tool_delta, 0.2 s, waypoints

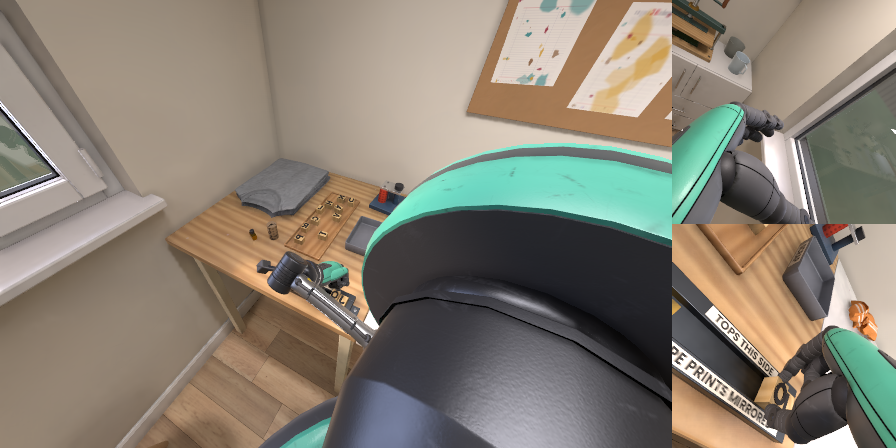R 12 570 340, 30 94 -15, 45 0 89, 14, tips 15 26 124, 15 66 125, 7 45 63, -10 42 56, -22 42 51. L -533 -19 -235, -89 24 38, 36 -14 92, 96, tips 15 12 123, 21 -106 124, 4 -106 125, -13 -107 122, -28 -104 102. Base. Head -52 42. Camera 606, 2 68 73, 100 -3 0

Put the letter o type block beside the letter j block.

R499500505500500500486t501513497i502488497m500500500r500500500l500500500 L500500500 B500500500
